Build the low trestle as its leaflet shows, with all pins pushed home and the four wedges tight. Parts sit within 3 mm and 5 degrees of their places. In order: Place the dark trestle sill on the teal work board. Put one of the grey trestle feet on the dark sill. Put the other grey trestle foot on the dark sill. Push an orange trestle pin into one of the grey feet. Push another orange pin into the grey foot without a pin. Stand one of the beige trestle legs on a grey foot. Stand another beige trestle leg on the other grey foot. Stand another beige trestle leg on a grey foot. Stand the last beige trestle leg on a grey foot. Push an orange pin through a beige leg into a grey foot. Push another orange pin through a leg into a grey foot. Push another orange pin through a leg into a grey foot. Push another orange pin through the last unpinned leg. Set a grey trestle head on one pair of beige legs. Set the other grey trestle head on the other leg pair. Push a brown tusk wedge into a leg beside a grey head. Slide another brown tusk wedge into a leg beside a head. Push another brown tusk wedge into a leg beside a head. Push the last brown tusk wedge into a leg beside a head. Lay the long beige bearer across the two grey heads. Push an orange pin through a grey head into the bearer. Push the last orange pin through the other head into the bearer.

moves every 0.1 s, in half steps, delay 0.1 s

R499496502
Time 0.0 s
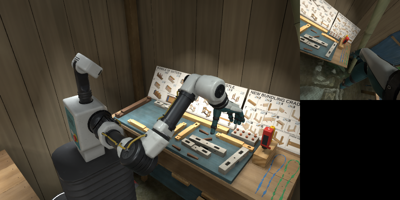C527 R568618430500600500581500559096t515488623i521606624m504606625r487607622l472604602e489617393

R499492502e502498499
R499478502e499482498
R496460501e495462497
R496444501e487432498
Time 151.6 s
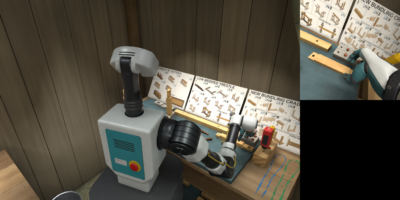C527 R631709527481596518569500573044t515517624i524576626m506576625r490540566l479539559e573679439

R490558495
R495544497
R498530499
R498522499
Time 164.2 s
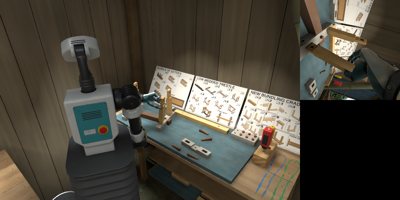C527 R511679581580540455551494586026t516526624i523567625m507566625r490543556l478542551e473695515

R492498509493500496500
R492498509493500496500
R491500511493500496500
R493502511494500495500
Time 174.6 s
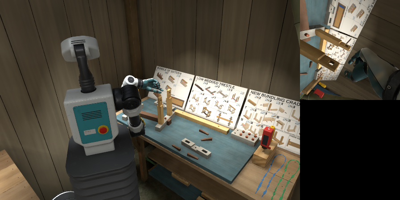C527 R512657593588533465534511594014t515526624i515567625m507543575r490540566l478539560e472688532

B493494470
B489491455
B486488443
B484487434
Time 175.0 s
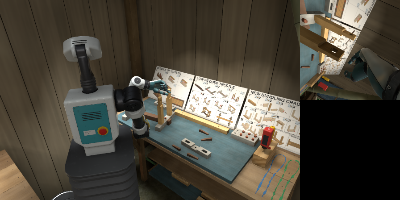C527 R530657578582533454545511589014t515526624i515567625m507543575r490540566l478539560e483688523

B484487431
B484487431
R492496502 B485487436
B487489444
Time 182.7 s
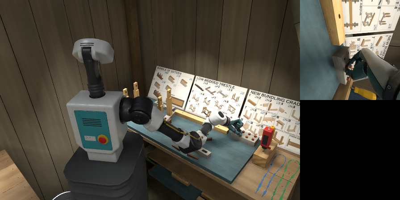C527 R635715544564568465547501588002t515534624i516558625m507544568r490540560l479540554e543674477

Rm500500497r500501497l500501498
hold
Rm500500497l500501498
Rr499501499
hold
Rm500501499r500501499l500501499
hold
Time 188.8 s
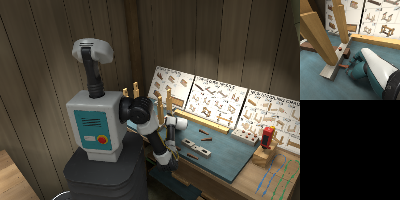C527 R523722580442574535552500586002t515534624i516558625m507545563r489543556l478542551e514694465

R489498505
R489498505
R489498505
R489496505
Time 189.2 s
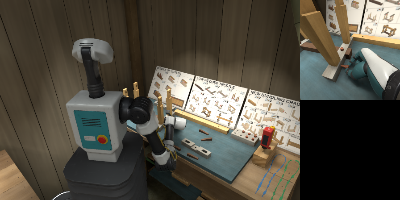C527 R521722581442574535552500586002t515534624i516558625m507545563r489543556l478542551e511694467

R489498505
R489498505
R487498506
R487496506t501516495
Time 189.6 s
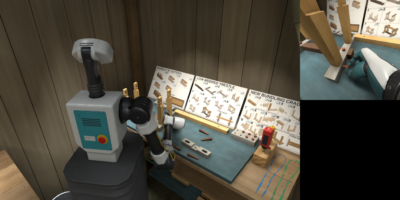C527 R519722582442574535552500586002t515534624i516558625m507545563r489543556l478542551e509695468

R489498505
R489498505
R489498505
hold
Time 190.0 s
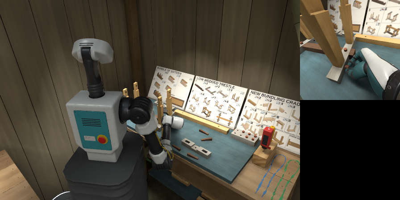C527 R517722583442574535552500586002t515534624i516558625m507545563r489543556l478542551e507695469

hold
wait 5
Rt501508498i501492498
Rt501500500i500499500
Rt500498500i500502500
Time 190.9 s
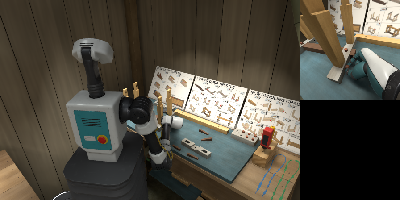C527 R517722584442574535552500586004t515533624i516559625m507545563r489543556l478542551e507695469

Rt500496500i500504500
Rt500492500i500509500m500500502r500499502l500499501
Rm500499505r501496504l501497503
Rt500496500i499506500m500499504r500499505l500499504
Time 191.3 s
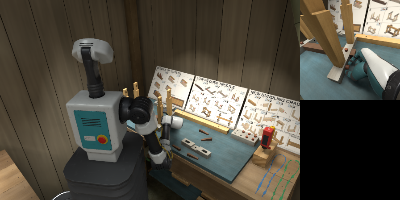C527 R517722584442574535552500586015t515526624i516566625m507544566r490541558l478541552e507695469

Ri499504500m499499507r500499503l500500504
Ri499501500m499500506r500501504l501499504
Rm500500502l501499504
Ri500499500m500500502r500501503l501499503
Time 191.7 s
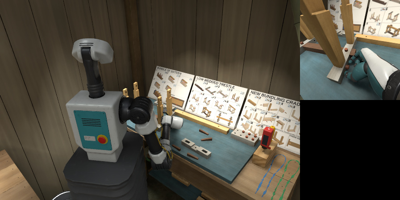C527 R517722584442574535552500586017t515525624i515570625m506543572r490541563l479539558e507695469

Rm500500502r500500502
Rl500500501
Rr500499501
Rr500499501
R498496499
R501490498
R508484493
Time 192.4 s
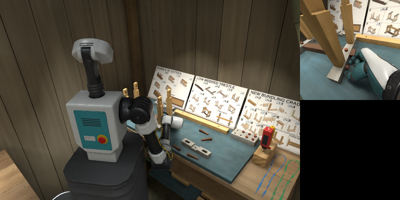C527 R517722584442574535552500586017t515525624i515570625m506543574r490540566l478539559e507695469

R523468485500502500500
R540454475502506499500
R578454461502522501500
R612468449502540501500
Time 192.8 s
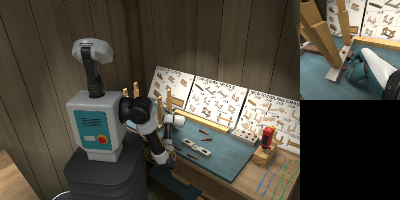C527 R523716580443574537554500584017t515525624i515570625m506543574r490540566l478539559e516693463

R627476442502550501500
R623480446502552499500
R616482450502554499500
R612484455502554499500
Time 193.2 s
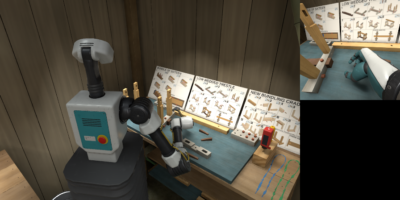C527 R549711570458573554579499562017t515525624i515570625m506543574r490540566l478539559e531685449

R610484456504554499500
R614484455504554499500
R621484451504558499500
R630484448502564501500
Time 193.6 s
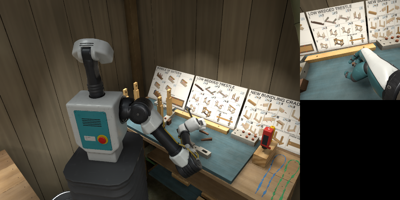C527 R572708562480571567595498530017t515525624i515570625m506543574r490540566l478539559e541676442

R636482446502568501500
R637480448502568499500
R637480448502566499500
R637482448502566499500
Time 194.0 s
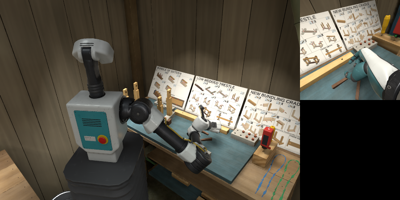C527 R599705552510570571599499487017t515525624i515570625m506543574r490540566l478539559e549668444

R641482447502566499500
R637482450502564499500
R628486453502558499500
R611494458502548499500
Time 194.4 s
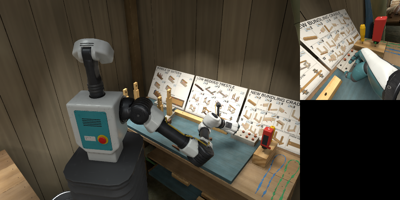C527 R628702541538569562585500447017t515525624i515570625m506543574r490540566l478539559e551668455

R573516471500534500500
R537534484500520500500
R508532493
hold
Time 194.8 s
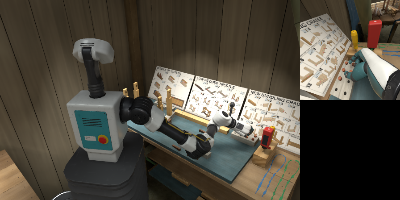C527 R642706536550568554573501432017t515525624i515570625m506543574r490540566l478539559e549671465

R498500499
hold
hold
hold
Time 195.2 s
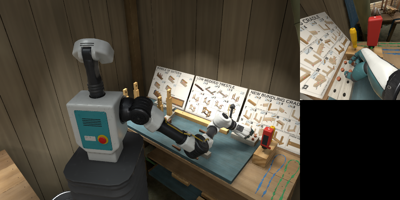C527 R642707536550568553573501431017t515525624i515570625m506543574r490540566l478539559e549671465

hold
R498518499498500499500t500503500i500497500
R497538497t501508498i501491498m500500498r500500499l500500499
R497544497t501503499i501496499m500501500r500500501l501500500
R498532499t500498500i500501500r500500501
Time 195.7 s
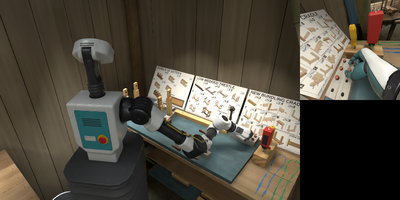C527 R642713536550569552573499431008t515530623i516563624m506543573r490540565l479539559e546673468

R498516499i499504501l500500501
R496504499m500500501
Rt500499501
hold
Rt499499501
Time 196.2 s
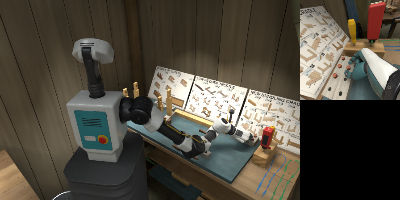C527 R642715536550569553573499431013t516527624i515567625m506544574r490540566l478539560e546674469

Rt499504500i500496500
Rt499505500
Rt499505500i500495500
Rt499505500i500495500
Rt499505500i501495500
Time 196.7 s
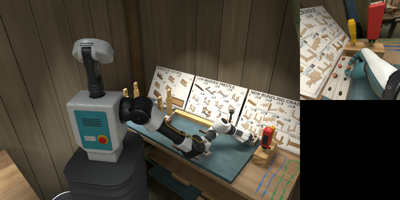C527 R642715536550569553573500431007t516531625i515563625m506544574r490540566l478539560e546674469

Rt499505500i501495500
Rt499503499i500497499
Rt499510497i501491497m500500498r500500498l501500498
Rt500515494i502486494m500500497r500500497l501500497
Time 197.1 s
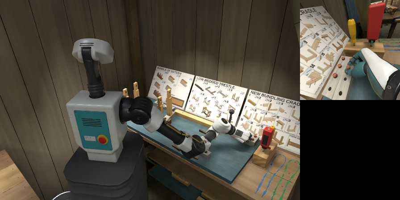C527 R642715536550569553573500431004t516533625i516560626m506544574r490540566l478539560e546674469

Rt499510496i501492497m500500497r500500497
Rt499507497i501494498m500500497r500500497l501500497
Rt499507498m500500497r500500497
Rm500500497r500500497l500500498
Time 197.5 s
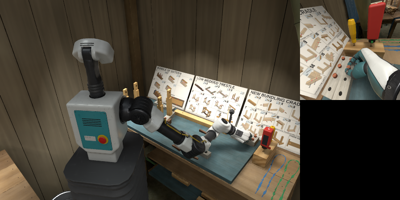C527 R642715536550569552572499431003t516534624i516560625m507544570r490540562l479539556e546674469

Rm500500497r500500497l500500498
hold
Rm500500497r500501498l500501498
hold
hold
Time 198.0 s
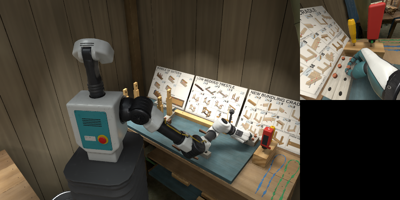C527 R642715536550569553572499431003t516534624i516560625m507544565r490541558l479540553e546674469

Rt500507498m500501498r499501499l500501499
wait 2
R498488499r500501499
R498478499
R498468499
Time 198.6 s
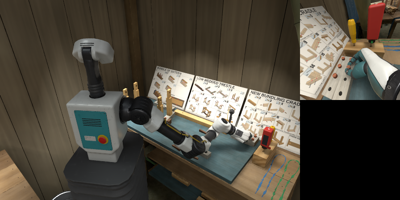C527 R642714536550569553573500431003t516534624i516560625m507545564r490542557l478541552e546674468

R496460499
R496442501
R490428509498498499500
R462438547482492501500
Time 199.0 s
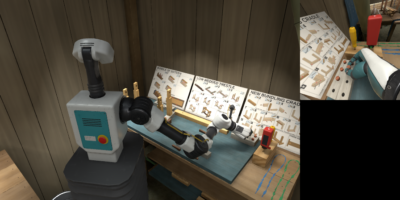C527 R642704536550569552573499431003t516534624i516560625m507545564r490542557l478541552e549670465

R431460588466486504500
R408476618458484507500t500508498i501492498
R400478625458482507500t500509497i501491497r500501499
R397470621461480508500t500507498i501493498
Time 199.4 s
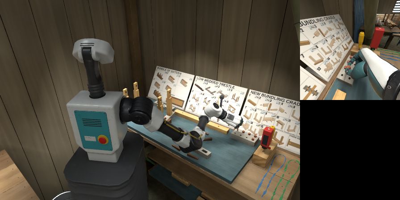C527 R626699555543582538580486441003t516534624i516560625m507545564r490543557l478541552e540675485

R399458614464478507500
R401442606468478506500
R401432599470478503500t501507498
R399422594471478502500
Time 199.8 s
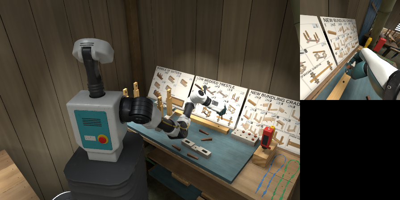C527 R606690576535591524588477458003t516534624i516560625m507545564r490543556l478541552e527672507

R397416588471478502500
R397410580473478502500
R397406573475476501500
R395402566473476500500
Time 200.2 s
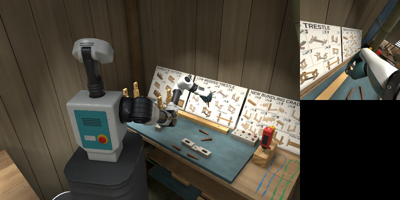C527 R586673592531594512593472477003t516534624i516560625m507545564r490543556l478541552e515662524

R394402557472476498500
R393414547470478497500
R400434535467478495500
R420472518467482495500
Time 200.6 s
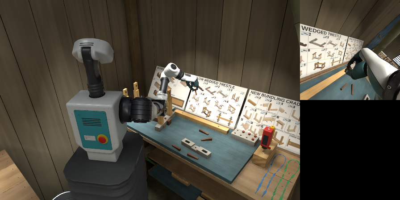C527 R566657602532595497595467498003t516534624i516560625m507545564r490543556l478541552e503652534

R445502504474488496500i501492498
R472514498483494499500
Ri501493498
R497498497
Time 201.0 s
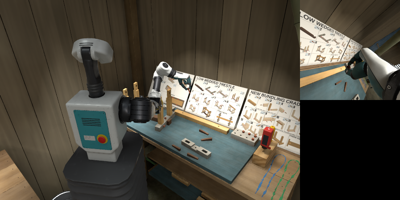C527 R559658602534593486594466508003t516534624i516560625m507545563r490543556l478541552e498651535

hold
hold
B502501504
B508504517
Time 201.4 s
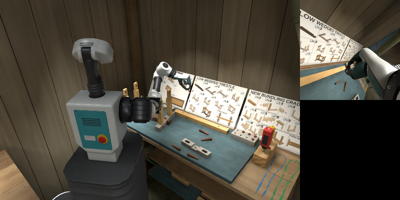C527 R558658602534593486594467508003t516534624i516560625m507545563r490543556l478541552e498651536

B516509534
B524513548
R493500511499500498500 B529516559
B531518565
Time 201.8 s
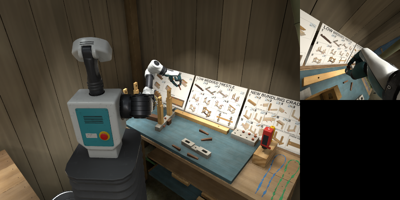C527 R535658627536593491592466520003t516534624i516560625m507545563r490543556l478541552e484651553

B531517564
B527515556
B521512545
B514507529
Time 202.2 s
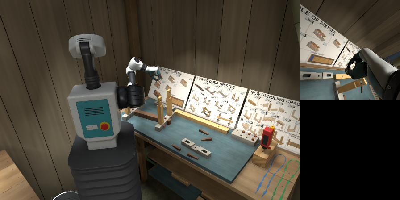C527 R502658654537593497587466536003t516534624i516560625m507545563r490543556l478541552e465652571

B507503513
B506501512
B514502525
B524503542
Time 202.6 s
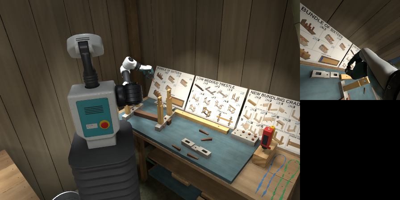C527 R492657659537593500585466540003t516534624i516560625m507545563r490543556l478541552e458652577

B531505555
B536506563
B537507564
B534506560
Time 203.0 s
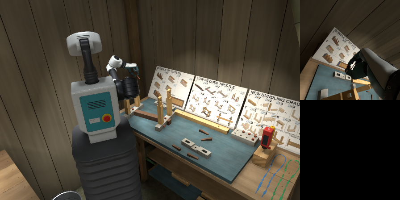C527 R454658684537593506576466555003t516534624i516560625m507545563r490543556l478541552e437651594

B528505550
Ri501492497 B519503535
Rt500506498 B509502518
Ri501493498
